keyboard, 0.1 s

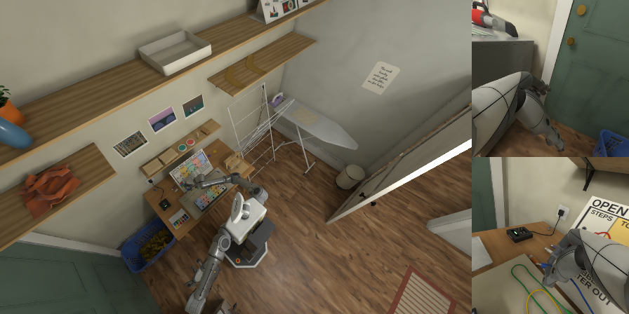R -492 1742 738, -24 92 -30, -95 -15 29, 0, tips 18 39 123, 19 58 124, 7 48 68, -11 46 61. L -389 1804 -2, -75 66 8, 14 4 99, 104, tips 9 10 133, 25 -112 135, 6 -113 135, -11 -113 131. Base. Camera 2603, 0 84 55, 100 0 0

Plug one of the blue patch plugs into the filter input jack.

R> d4 r8 s1 i2 q3 thumb 0 1 0 index 0 -1 -1
